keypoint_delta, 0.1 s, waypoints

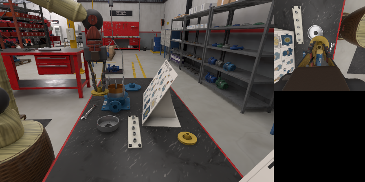R -172 233 662, 2 100 -1, -99 2 -15, 20. Camera 435, 0 36 93, 100 -1 0

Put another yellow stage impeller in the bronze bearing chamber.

R524472618495500502504500503
